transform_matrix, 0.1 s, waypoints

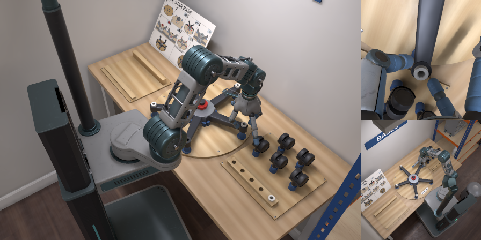R 538 -50 88, 1 1 -100, 99 -13 1, 39, tips 0 -29 158, 117 0 144, 0 29 158, -117 0 145. Base. Camera -83 -820 1130, 27 63 -73, 91 -41 -1
matrix: 0.125 0.992 0.010 0.538 0.992 -0.125 0.007 -0.050 0.008 0.009 -1.000 0.088; gripper: 0.039; thumb: 0.000 -0.029 0.158; index: 0.117 0.000 0.144; middle: 0.000 0.029 0.158; ring: -0.117 0.000 0.145
base: 0.000 0.000 0.000

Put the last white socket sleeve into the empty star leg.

matrix: 0.125 0.992 0.006 0.538 0.992 -0.125 -0.001 -0.050 0.000 0.006 -1.000 0.088; index: 0.121 0.000 0.141; ring: -0.122 0.000 0.140
